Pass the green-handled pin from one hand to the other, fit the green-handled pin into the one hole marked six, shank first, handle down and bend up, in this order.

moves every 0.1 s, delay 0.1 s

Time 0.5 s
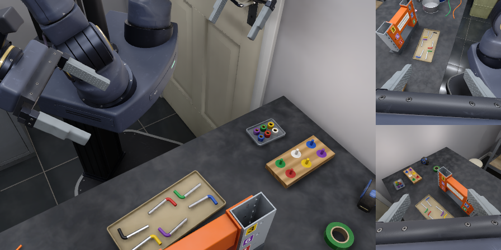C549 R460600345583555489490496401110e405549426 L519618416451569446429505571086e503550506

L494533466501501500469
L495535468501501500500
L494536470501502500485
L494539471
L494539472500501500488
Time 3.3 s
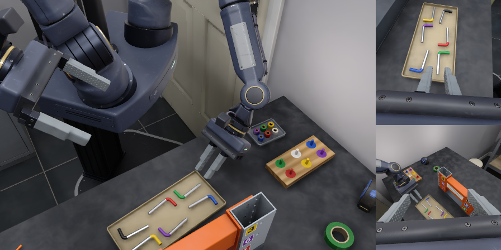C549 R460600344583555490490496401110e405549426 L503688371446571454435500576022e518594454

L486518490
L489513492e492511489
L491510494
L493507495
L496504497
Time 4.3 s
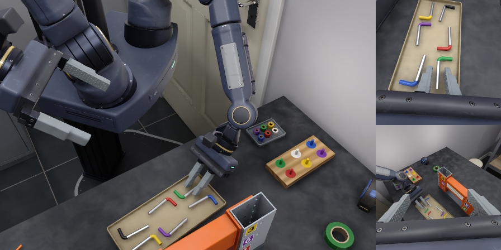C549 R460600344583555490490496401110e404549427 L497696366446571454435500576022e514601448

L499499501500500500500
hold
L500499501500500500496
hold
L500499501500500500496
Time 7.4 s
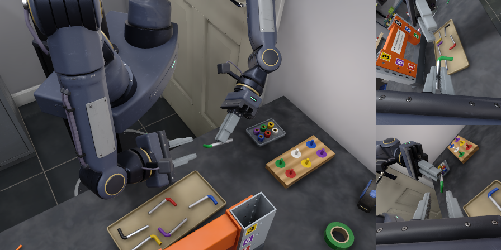C549 R498662374571540558522566428028e452565367 L515668383449547427470570565007e541591486

R501501503
R510509509503499501500
R518517515505498501500
R518517516504498501500
R514512514502499501500
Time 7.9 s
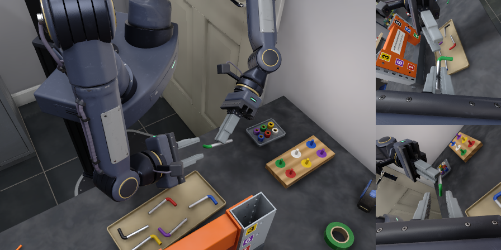C549 R504668378569538561522570432028e458570363 L514668383449547427470570565007e541591486

R509507510
R505503507
R503501504
hold
R500500502
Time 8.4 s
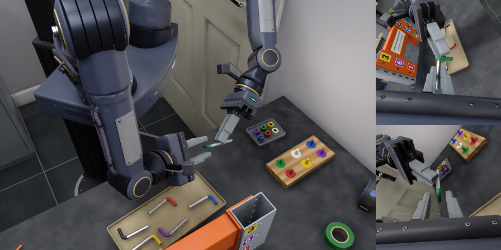C549 R507670381569538562522570432028e461572362 L514668383449547427470570565007e541591486

R500499502500500500472
hold
R499499501
hold
hold
hold
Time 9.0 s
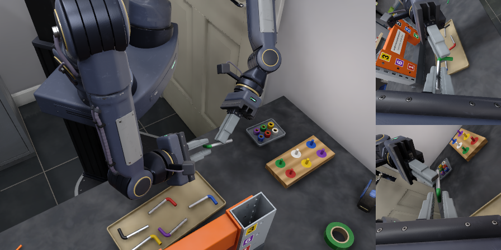C549 R507670381569538562522570432008e461572362 L514668383449547427470570565007e541591486

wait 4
R499499502
hold
hold
L500499501499500500522
hold
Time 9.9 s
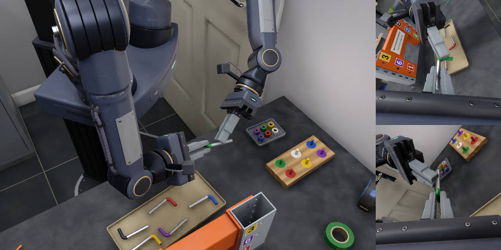C549 R507670381569538562522570432007e461572363 L514668383449546428471570565007e541591486

hold
R500499502
hold
hold
hold
L503497507503500499500
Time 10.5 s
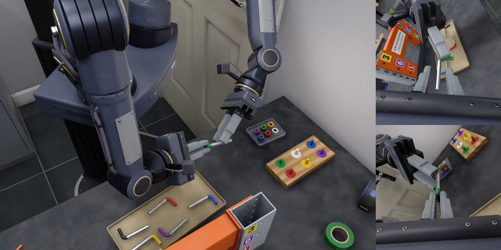C549 R507670382569538562522570432007e461572363 L514668383449546427471570565029e541592486

L509492515507500497500
R499498500499501503500 L512484520511500496500
R498498497497503507500 L514479522514500495500
R499498495494505510500 L513476520515500494500
R499499493493507513500 L513475518516500494500
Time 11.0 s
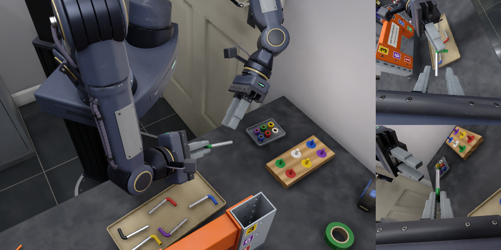C549 R507670380567547557513569429007e459567367 L521660392454563438476558578029e529574487

R499499492491508515500 L512473516516500495500
R499498491490508515500 L513472514515500495500
R499498491490507514500 L511474513511500496500
R498498491489508513500 L510476511
R498498491488508513500 L507484508
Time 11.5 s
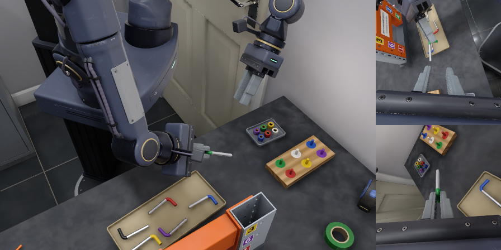C549 R506670375559572538485556418007e453556379 L528647398459579453479542588029e517564486

R499498490488507513500
R499498490488507512500
R499498489486507510500 L499499501
R499498489485507509500
R499498489485507508500
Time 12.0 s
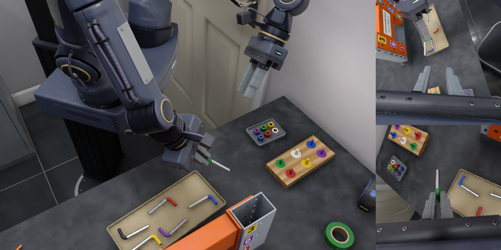C549 R506669369545589512464530412007e448550389 L529645399459578453479542588029e517563487

R500498488484508506500
R501499488483508504500
R502499489483508502500
R502499489483508500500
R503499489483509498500
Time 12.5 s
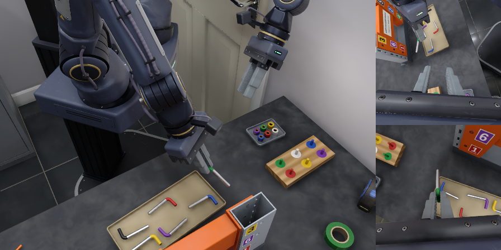C549 R507669362538590478450500414007e453548399 L529645399459578453479542588029e517563487

R503499490484509496500
R503500491485509493500
R502500491486509491500
R503500492487509490500
R504499493489509489500
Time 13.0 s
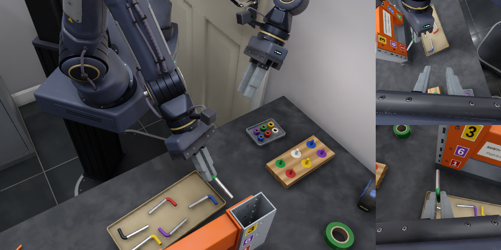C549 R509669357541575449435485426007e460551396 L529645399459578453479542588029e517563487

R504500494490510487500
R504500495490510486500
R503500496491510486500e533520491
R503500496493509486500e529522487
R503501496495508487500e525522485
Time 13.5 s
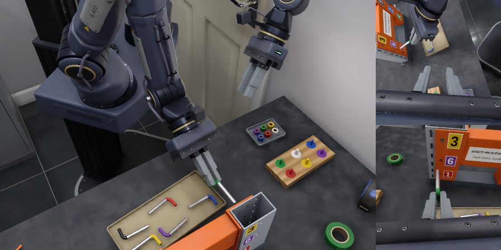C549 R511670354546554430419492441007e476560391 L529645399459578453479542588029e517563487

R502502498496506490500e518519486
R501501499497504494500
hold
hold
R499499501500500500500
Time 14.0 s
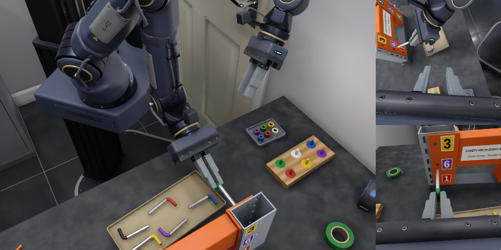C549 R512670353546547425415498447007e481565387 L529645399459578453479542588029e517563487

hold
R500499500e498501495
R502499498e496501492
R503499496e496500493
R503499496e496500493
R503499496e496500493
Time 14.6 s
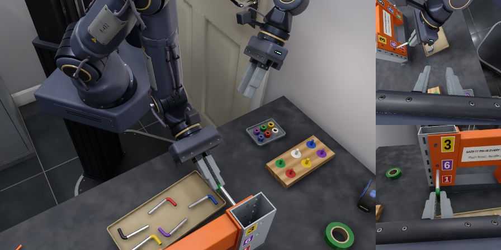C549 R513670351546547425415498447007e479566384 L529645399459578453479542588029e517563487

R502499496e496501493
R502499497e495501493
R502499498e496501494
Re498500496
hold
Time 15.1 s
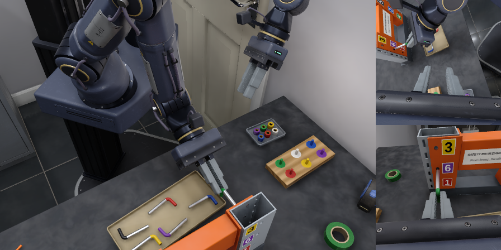C549 R514670349546547425415498447007e477566382 L529645399459578453479542588029e517563487

R499499501
hold
R499499500500500499500
R500499499
R501499498e496501493
R502499497
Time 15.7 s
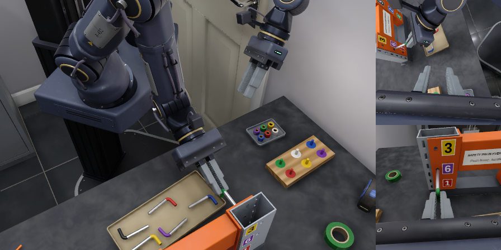C549 R514670349547547425415499447007e477566381 L529645399459578453479542588029e517563487

R502499496
R503499496500499500500
R503499495e496501494
R502499496e496501493
R502499496e497501495
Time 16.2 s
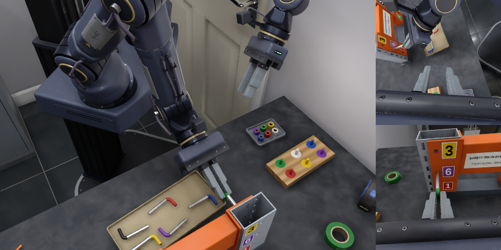C549 R516671346547547425416499446007e475567377 L529645399459578453479542588029e517563487

R503499496e498501496
R503499496e498501496
R502499496e498501496
R502499496e497501496
R502499496e497501496
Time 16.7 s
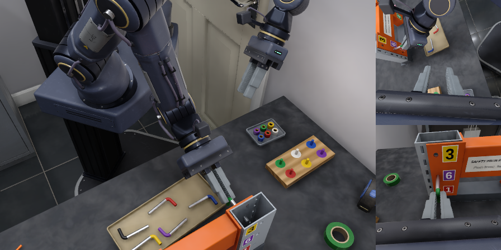C549 R517671343547547425416499446007e473567375 L529645399459578453479542588029e517563487

R502499497e498501496
R503498496
R503499496
R502499496
R502499496500500499500
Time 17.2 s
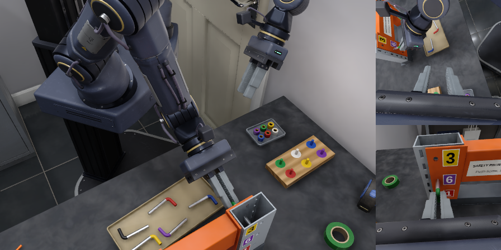C549 R519671340547547425416499446007e472568374 L529645399459578453479542588029e517563487

R502498496
R502499496
R502499496
R502499496
R503499496
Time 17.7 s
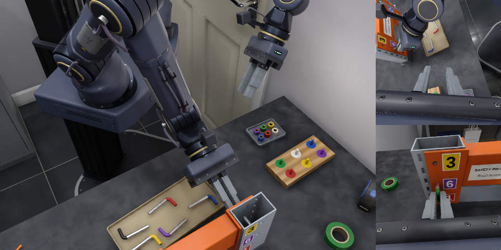C549 R520671338548547426416500446007e472568373 L529645399459578453479542588029e517563487

R503499496
R502499497
R502499497
R502498496
hold
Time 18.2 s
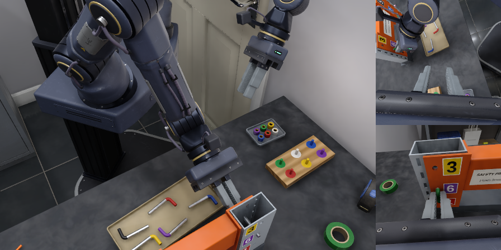C549 R522671335547547425416500446007e472568373 L529645399459578453479542588029e517563487

R501498498
hold
R499499501
hold
R500499501500500500500
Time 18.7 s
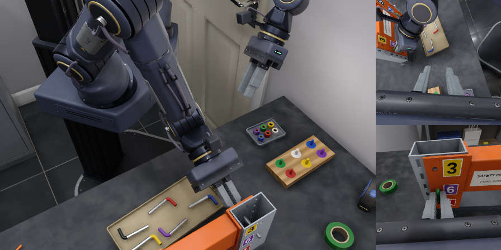C549 R522671335548547425416500446007e471568373 L529645399459578453479542588029e517563487

hold
hold
hold
R500499501500500500521
hold
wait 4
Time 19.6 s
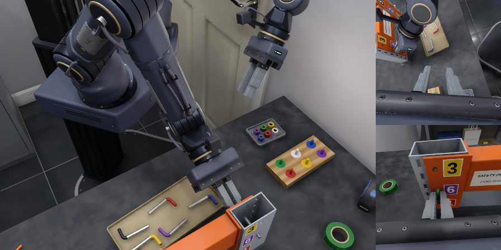C549 R522671335547547425416499446008e472568373 L529645399459578453479542588029e517563487

R499499500
hold
R496499501500500500503
R491497511
R485494523500500500513
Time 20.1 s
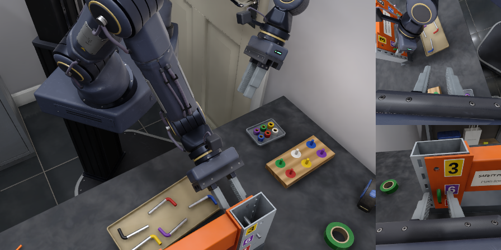C549 R522670335547547426416499446031e471568373 L529645399459578453479542588029e517563487

R481489531
R479486534499500500506
R482487529
R487491521
R493495511
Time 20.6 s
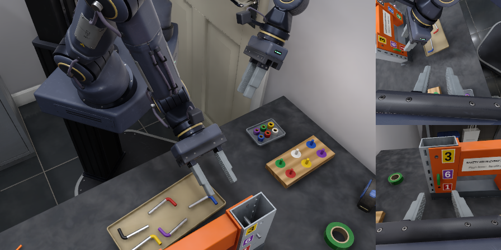C549 R513665351547547425416499446050e468563378 L529645399459578453479542588029e517563487

hold
hold
hold
hold
hold
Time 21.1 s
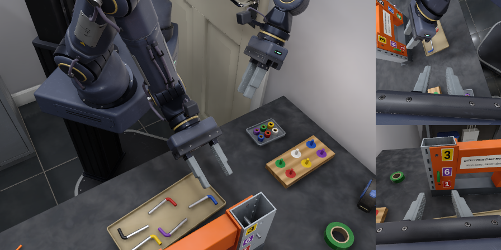C549 R512664352547547425416499446050e468562379 L529645399459578453479542588029e517563487

hold
hold
hold
hold
hold
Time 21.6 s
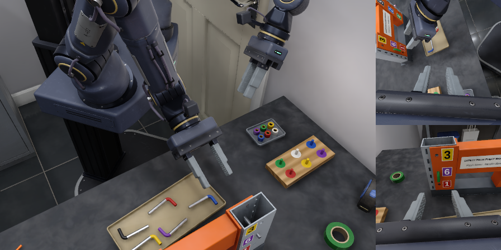C549 R512664352547547425416499446050e468562379 L529645399459578453479542588029e517563487

done
